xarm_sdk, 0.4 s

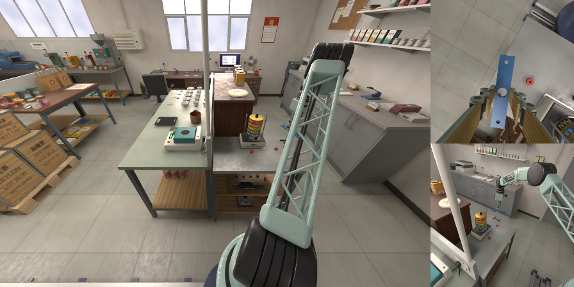R 390 -940 175, 0 0 -100, 31 95 0, 37. Base. Camera 45 155 805, 59 -50 -63, -65 -76 0
arm.set_servo_cartesian([390.1, -939.6, 175.3, -179.8, 0.2, 162.0])
arm.set_gripper_position(181)
base.move(0.0, 0.0, 0.0)

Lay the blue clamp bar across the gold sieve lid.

arm.set_servo_cartesian([413.9, -916.7, 264.2, -180.2, -0.1, 178.6])
arm.set_gripper_position(121)
